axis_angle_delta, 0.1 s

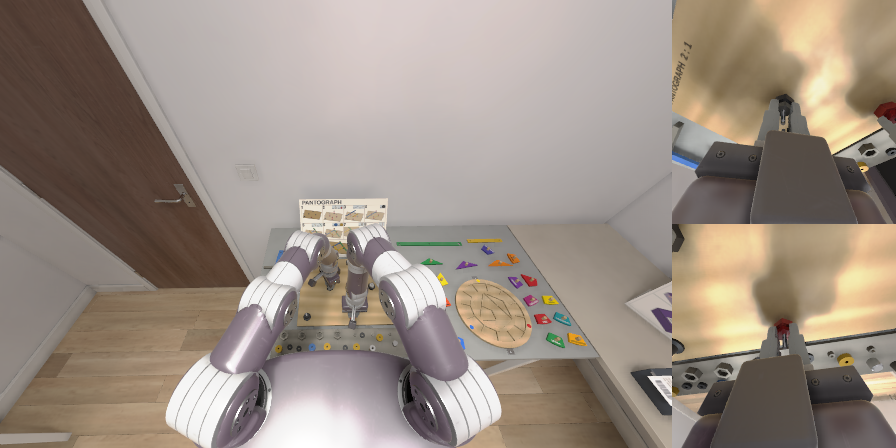R 368 -77 30, 1 0 -100, 1 -100 0, 17. L 496 18 30, 1 0 -100, -87 -50 -1, 17. Base. Camera 23 -2 955, 67 -1 -74, -2 -100 0

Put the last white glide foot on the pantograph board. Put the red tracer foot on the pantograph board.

right position: 0.0 0.0 0.0; gripper: 0.0
left position: 0.0 0.1 0.0; rotation: 0.99 0.13 -0.08 0.2; gripper: 0.0
base: 0.0 0.0 0.0
